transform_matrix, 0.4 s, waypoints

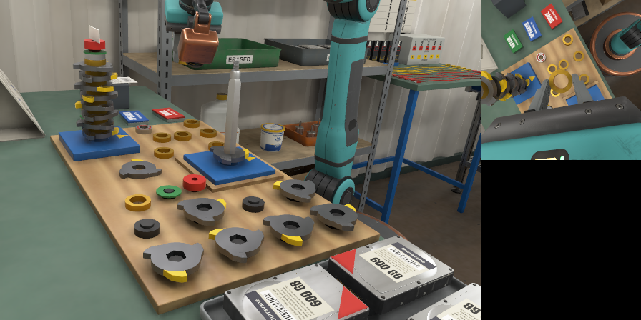R 581 148 1089, -4 -45 -89, -100 9 0, 42. Camera 833 1107 1255, -35 -86 -38, -93 35 8
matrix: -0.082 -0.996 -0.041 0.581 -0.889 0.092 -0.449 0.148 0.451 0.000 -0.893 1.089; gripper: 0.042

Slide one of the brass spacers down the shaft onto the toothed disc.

matrix: 0.175 -0.981 0.090 0.520 -0.872 -0.196 -0.449 0.288 0.458 0.000 -0.889 1.141; gripper: 0.030
